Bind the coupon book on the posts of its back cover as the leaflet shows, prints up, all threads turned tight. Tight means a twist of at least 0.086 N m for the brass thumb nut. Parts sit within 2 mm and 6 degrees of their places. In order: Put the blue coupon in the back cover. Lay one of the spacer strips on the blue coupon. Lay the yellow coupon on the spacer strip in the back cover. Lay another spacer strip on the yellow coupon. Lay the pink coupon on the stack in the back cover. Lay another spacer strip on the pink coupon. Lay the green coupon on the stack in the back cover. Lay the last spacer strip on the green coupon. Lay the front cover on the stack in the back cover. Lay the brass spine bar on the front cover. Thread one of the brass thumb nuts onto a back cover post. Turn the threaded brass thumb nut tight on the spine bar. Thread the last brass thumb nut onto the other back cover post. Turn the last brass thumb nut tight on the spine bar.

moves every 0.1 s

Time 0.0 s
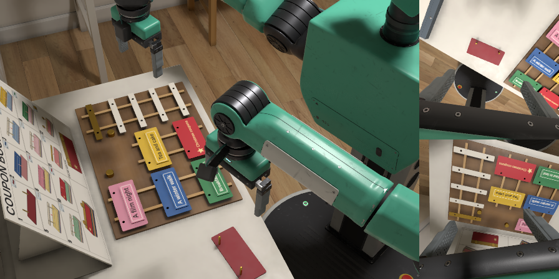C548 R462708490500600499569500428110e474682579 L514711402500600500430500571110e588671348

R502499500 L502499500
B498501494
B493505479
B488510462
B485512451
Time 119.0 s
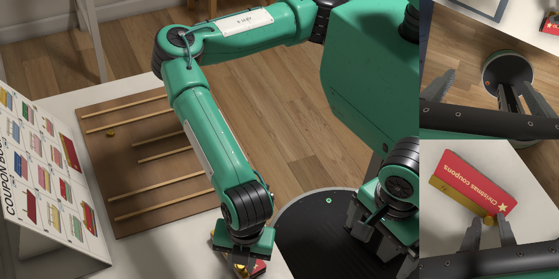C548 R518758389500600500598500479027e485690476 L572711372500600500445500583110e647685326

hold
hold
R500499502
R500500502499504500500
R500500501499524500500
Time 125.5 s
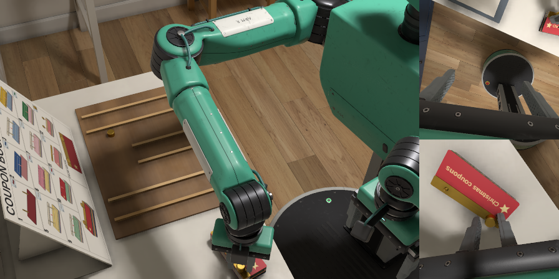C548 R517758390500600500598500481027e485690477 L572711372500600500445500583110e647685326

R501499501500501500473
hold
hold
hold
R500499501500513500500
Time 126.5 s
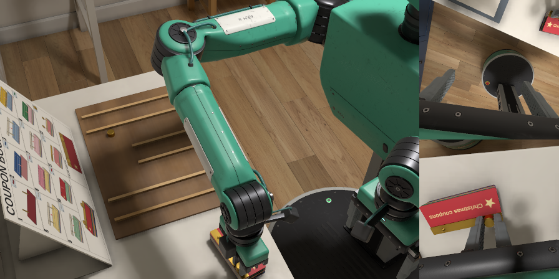C548 R518758390500600500535500406017e486687476 L572711372500600500445500583110e647685326

R499501502500556500500
R499501502500556500500
R500501502500556501500e504491497
R500501502500557501500
R500501502500557501500
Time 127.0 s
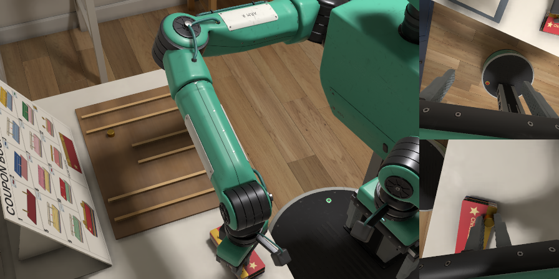C548 R517758389500600500434500425017e487682476 L572711372500600500445500583110e647685326

R500501503500556501500
R500501503500556501500e505490497
R500502502500556501500
R501502502500556501500
R501502502500556501500
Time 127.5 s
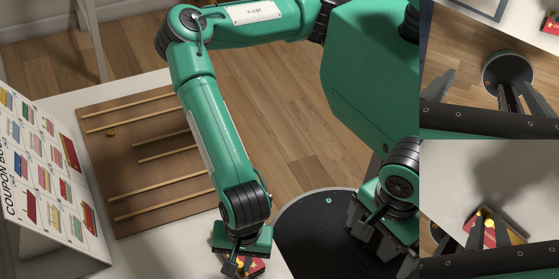C548 R517758390500600500403500523017e489677475 L572711372500600500445500583110e647685326

R501502502500556501500e507488496
R501502502500556501500
R501502502500556501500
R502502502500556501500
R502502501500556500500e511486493
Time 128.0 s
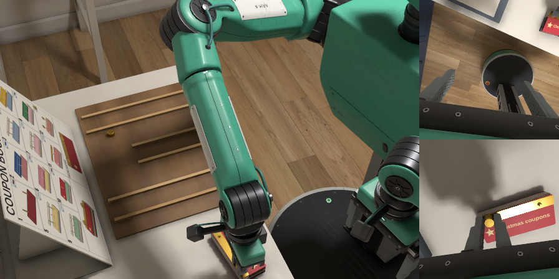C548 R517758390500600500475500597017e493669474 L572711372500600500445500583110e647685326

R502502501500556500500
R501502501500557501500
R501501501500557501500
R501501501500543500500
R500501501500520500500
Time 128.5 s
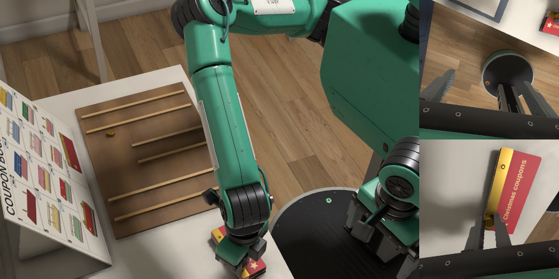C548 R517758390500600500562500578017e499661471 L572711372500600500445500583110e647685326

hold
hold
R500501501500499500510
hold
hold
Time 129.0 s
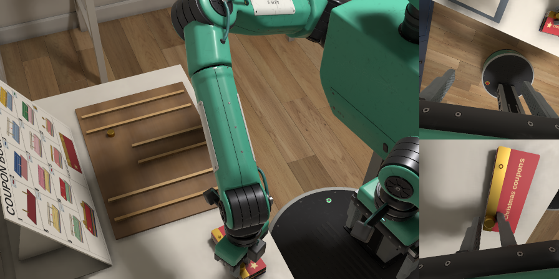C548 R517759390500600500563500577027e499661471 L572711372500600500445500583110e647685326

hold
R501499502500496500500
R501498501500477500500
R501498501500456500500
R501498501500446500500
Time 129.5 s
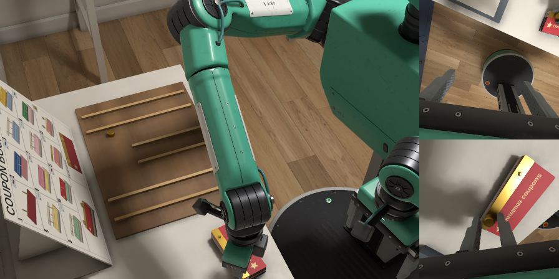C548 R517758390500600501522499597027e497664472 L572711372500600500445500583110e647685326

R501498501500445499500
R501498501500445499500
R500499501500445499500
R500499501500445499500e493514502
R501499501499445500500
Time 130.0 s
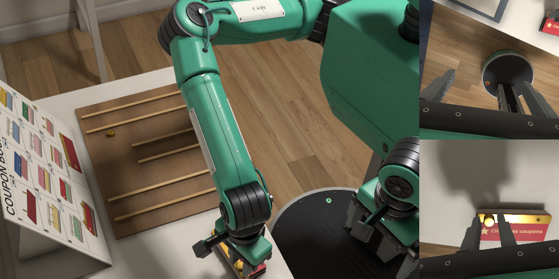C548 R517758389500600500426500567027e492672474 L572711372500600500445500583110e647685326

R501499502499445500500
R500500502500445499500
R500500501500445499500
R500499501500449500500
R501499501500469500500
